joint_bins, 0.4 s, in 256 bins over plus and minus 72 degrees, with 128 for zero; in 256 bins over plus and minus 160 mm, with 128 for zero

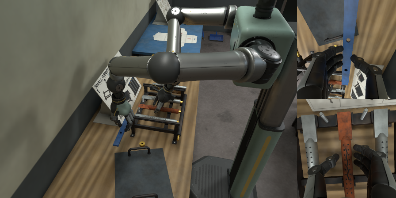R joints 92 1 -126 104 -60 -27 -78, 471 1 81, 36 -1 -93, 1 -100 2, 37, tips 0 -28 145, 23 26 146, 0 26 147, -23 26 147. L joints 103 34 -123 84 -68 16 -42, 578 272 179, -7 0 -100, 100 -1 -7, 17, tips 0 19 143, 23 -16 146, 0 -16 146, -23 -15 146. Torso joints 813. Base. Camera 286 985 933, 18 -76 -62, -97 -23 -1

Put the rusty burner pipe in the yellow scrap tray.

128 128 128 128 128 128 128 50 128 133 129 128 124 129 128 122 128 128 122 128 128 128 128 128 128 128 128 6 128 128 128 128 128 128 128 128 128 128 128 128 128 128 128 128
